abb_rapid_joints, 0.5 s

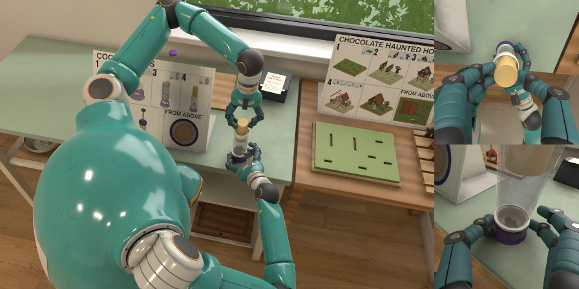R joints 49 33 -57 104 -100 27 -133, 402 128 26, 12 94 -33, 98 -7 16, 57, tips 0 -28 147, 12 54 146, -12 40 147. L joints 110 63 -83 114 -74 83 38, 412 135 172, 0 -1 -100, 82 -57 1, 31, tips 0 24 145, 12 -24 146, -12 -23 146. Torso joints 469. Base. Camera 6 -465 954, 29 55 -78, 90 -44 3
T_ROB_R: MoveAbsJ [49.1,33.2,-56.8,103.9,-100.5,26.9,-132.8], vmax, fine, tool0;
T_ROB_R: g_MoveTo 57.4;
T_ROB_R: Set_thumb [0.0,-27.6,147.3];
T_ROB_R: Set_index [11.5,54.1,146.5];
T_ROB_R: Set_middle [-11.5,39.6,147.2];
T_ROB_L: MoveAbsJ [109.6,63.2,-82.6,113.8,-74.3,83.3,38.3], vmax, fine, tool0;
T_ROB_L: g_MoveTo 30.9;
T_ROB_L: Set_thumb [0.0,24.1,145.3];
T_ROB_L: Set_index [11.5,-24.4,146.3];
T_ROB_L: Set_middle [-11.5,-23.3,146.2];
Set_torso [469.0];
Set_base [0.0,0.0,0.0];

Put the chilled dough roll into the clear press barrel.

T_ROB_R: g_MoveTo 42.2;
T_ROB_R: Set_thumb [0.0,-12.3,143.1];
T_ROB_R: Set_index [11.5,53.7,146.3];
T_ROB_R: Set_middle [-11.5,16.2,143.2];
T_ROB_L: MoveAbsJ [108.0,62.8,-83.2,114.4,-76.2,81.9,38.8], vmax, fine, tool0;
T_ROB_L: g_MoveTo 16.4;
T_ROB_L: Set_thumb [0.0,20.4,144.4];
T_ROB_L: Set_index [11.5,-21.8,145.5];
T_ROB_L: Set_middle [-11.5,-20.8,145.8];
Set_base [-0.2,0.0,0.0];
